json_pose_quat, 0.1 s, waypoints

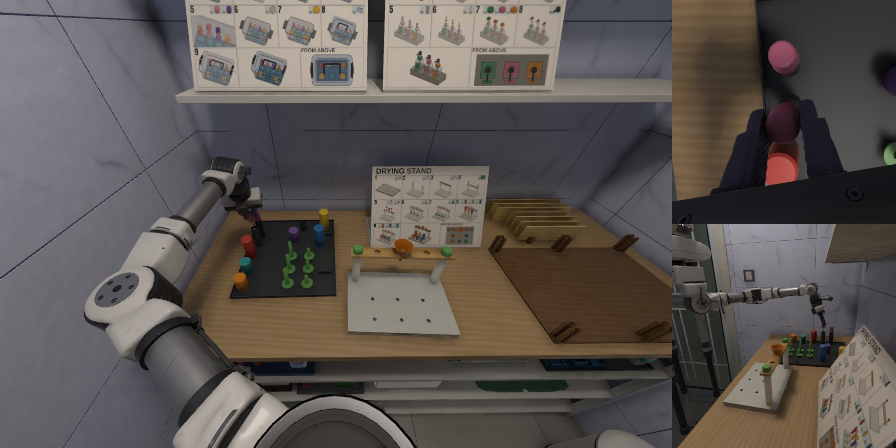R 883 289 150, 35 6 -94, 17 -99 0, 24. Base. Camera 255 -1 640, 76 -1 -65, -1 -100 0
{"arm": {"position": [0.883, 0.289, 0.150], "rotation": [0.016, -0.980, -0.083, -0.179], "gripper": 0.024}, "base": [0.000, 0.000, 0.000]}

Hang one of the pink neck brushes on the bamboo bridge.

{"arm": {"position": [0.873, 0.279, 0.220], "rotation": [0.016, -0.981, -0.083, -0.174], "gripper": 0.015}}
